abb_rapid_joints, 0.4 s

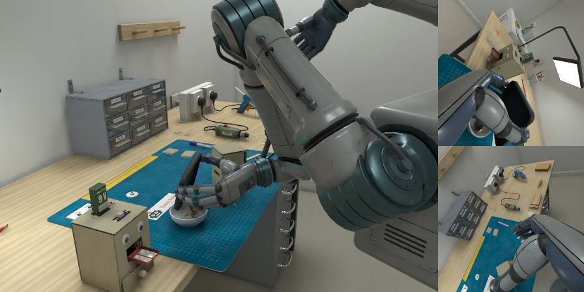R joints 148 58 72 116 77 85 -64, 503 -95 356, 41 76 -51, 57 -65 -50, 93, tips 15 -10 122, 21 103 119, 4 105 123, -13 105 119, -28 101 98. L joints 135 5 35 130 34 132 46, 447 225 126, 88 47 5, 42 -83 37, 85, tips 14 2 122, 21 -99 120, 4 -98 123, -13 -93 120, -28 -94 102. Torso joints 648. Camera -146 610 453, 74 -57 -35, -62 -79 -1
T_ROB_R: MoveAbsJ [148.2,57.7,72.0,116.2,77.4,84.6,-64.3], vmax, fine, tool0;
T_ROB_R: g_MoveTo 93.1;
T_ROB_R: Set_thumb [14.8,-9.7,122.0];
T_ROB_R: Set_index [21.3,103.4,119.1];
T_ROB_R: Set_middle [3.9,105.1,122.9];
T_ROB_R: Set_ring [-12.6,105.4,119.5];
T_ROB_R: Set_little [-28.4,101.5,98.4];
T_ROB_L: MoveAbsJ [135.5,4.9,34.6,130.3,34.1,132.3,46.2], vmax, fine, tool0;
T_ROB_L: g_MoveTo 85.1;
T_ROB_L: Set_thumb [14.5,1.5,122.4];
T_ROB_L: Set_index [21.0,-99.2,120.4];
T_ROB_L: Set_middle [3.8,-98.0,122.9];
T_ROB_L: Set_ring [-12.7,-92.7,119.6];
T_ROB_L: Set_little [-28.3,-94.2,102.2];
Set_torso [648.1];

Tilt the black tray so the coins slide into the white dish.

T_ROB_R: MoveAbsJ [148.2,57.7,72.0,116.3,77.4,84.6,-64.3], vmax, fine, tool0;
T_ROB_L: MoveAbsJ [134.8,3.4,34.2,130.1,33.7,133.2,47.2], vmax, fine, tool0;
T_ROB_L: g_MoveTo 70.4;
T_ROB_L: Set_thumb [16.2,-32.5,119.5];
T_ROB_L: Set_index [21.0,-79.6,123.3];
T_ROB_L: Set_middle [3.5,-86.3,123.0];
T_ROB_L: Set_ring [-12.0,-92.0,119.6];
T_ROB_L: Set_little [-28.3,-94.6,102.1];
